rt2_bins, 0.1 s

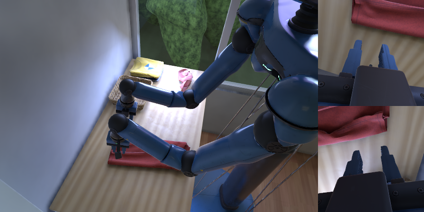R 569 -86 167, 10 7 -99, 100 1 10, 36. L 569 79 166, 11 -6 -99, -99 0 -11, 33. Base. Camera 368 560 1036, 4 -66 -75, -100 -9 3

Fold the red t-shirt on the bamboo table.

0 131 129 121 128 128 126 158 132 127 121 128 128 128 157 128 128 128
